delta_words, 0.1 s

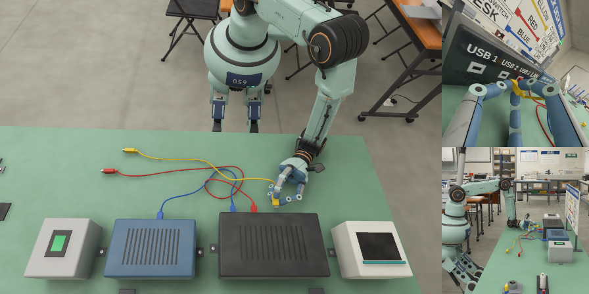R 201 660 242, -59 -6 -80, -80 -10 60, 13, tips 0 -15 145, 13 6 145, -12 7 145. Base. Camera 713, 5 85 53, 100 -6 0

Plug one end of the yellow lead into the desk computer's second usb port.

R left 1 down 2 near 2 tipaway 1 close 2t500500499i499500500m502500499 B500500500
